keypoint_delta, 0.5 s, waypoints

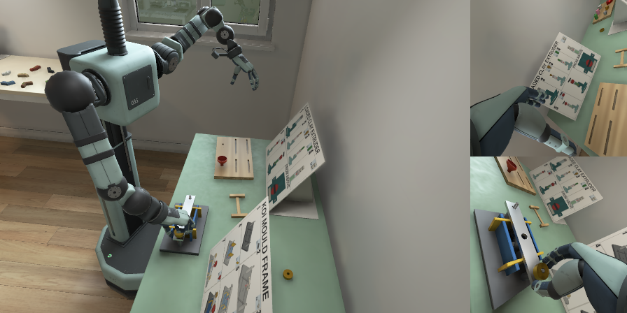R -131 706 550, 1 100 0, 93 -1 36, 34, tips 13 16 104, 20 63 105, 5 62 106, -9 34 54. L 60 462 1104, 0 100 0, -90 0 43, 81, tips 13 10 103, 18 -89 104, 3 -89 105, -11 -90 102. Base. Camera 792, 3 60 80, 100 -6 0

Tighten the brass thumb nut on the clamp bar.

R501500500541501472458501530t500500500i500500500m500500500r500500500 L500500500 B500500500
